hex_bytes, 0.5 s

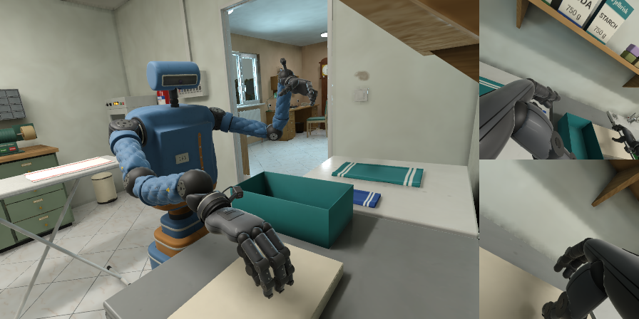R 21 290 342, 30 87 -38, 54 -49 -69, 51, tips 17 13 124, 27 80 125, 6 81 125, -16 81 121. L 217 15 983, -48 41 -78, -88 -14 46, 96, tips 17 13 122, 29 -106 124, 6 -107 125, -18 -107 121. Camera 1214, -2 25 97, 100 9 0

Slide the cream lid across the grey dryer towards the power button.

7E86E98718078297B677E8008008008008008008008008008008008007FE8007FD800800800000800800800800800800800800800800800800
